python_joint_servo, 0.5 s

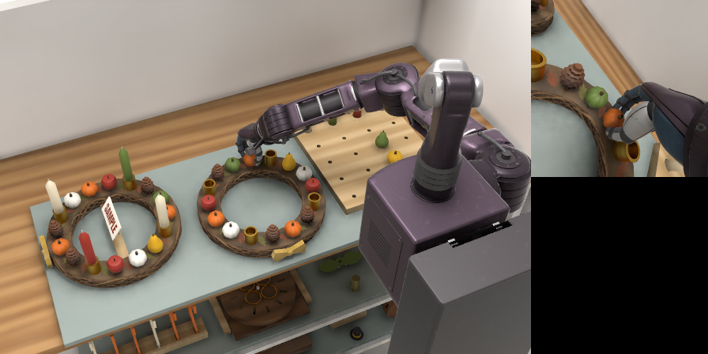R joints 87 4 -112 74 -127 52 -105, 584 96 925, 2 -2 -100, 97 26 1, 29, tips 12 17 104, 20 59 105, 5 59 105, -9 36 47, -18 35 42. Torso joints 718. Base. Camera -514 516 2074, 64 -27 -72, -40 -92 -1
arm.servo_j([1.512, 0.066, -1.953, 1.284, -2.217, 0.910, -1.830])
arm.gripper.move(0.029)
arm.move_thumb(0.012, 0.017, 0.104)
arm.move_index(0.020, 0.059, 0.105)
arm.move_middle(0.005, 0.059, 0.105)
arm.move_ring(-0.009, 0.036, 0.047)
arm.move_little(-0.018, 0.035, 0.042)
torso.move(0.718)
base.move(0.000, 0.000, 0.000)

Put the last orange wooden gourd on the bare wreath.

arm.servo_j([1.512, 0.066, -1.953, 1.282, -2.216, 0.910, -1.831])
arm.gripper.move(0.039)
arm.move_thumb(0.012, 0.011, 0.105)
arm.move_index(0.020, 0.065, 0.105)
arm.move_middle(0.005, 0.065, 0.106)
arm.move_little(-0.017, 0.034, 0.043)
